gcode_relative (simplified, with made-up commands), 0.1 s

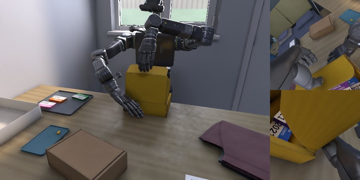R 645 -72 812, 0 0 -100, 28 96 0, 30, tips 55 104 74, 27 143 97, 5 154 102, -18 145 97, -40 123 85. L 593 15 1050, 0 0 -100, -100 7 0, 42, tips 15 -18 125, 21 -76 125, 4 -75 125, -12 -76 122, -27 -78 109. Base. Camera 1480 177 1321, -89 -21 -40, -23 97 0

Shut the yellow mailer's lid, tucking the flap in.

T2 G91 G1 X-8.8 Y0.5 Z-8.5 A0.0 B0.0 C0.0 S42.5
